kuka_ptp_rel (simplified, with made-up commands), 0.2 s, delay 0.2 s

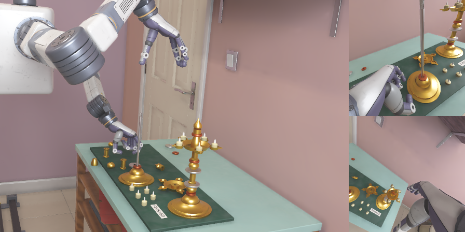R joints 61 87 -23 133 -91 93 -136, 392 -343 1294, 0 0 -100, 100 0 0, 96, tips 15 -12 123, 21 106 124, 4 106 125, -13 107 122, -28 104 102. L joints 63 33 -113 114 4 -51 120, 420 -10 887, -5 -42 -90, -99 14 -1, 23, tips 16 -21 106, 17 -73 108, 6 -43 75, -10 -40 66, -21 -39 59. Torso joints 825. Base. Camera -83 -1474 1440, 41 88 -24, 91 -40 8

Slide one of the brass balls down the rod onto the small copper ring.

L: PTP_REL {A1 -4.29, A2 0.58, A3 1.09, A4 3.13, A5 -3.43, A6 -8.92, A7 4.79}
L: GRIP(23.4)
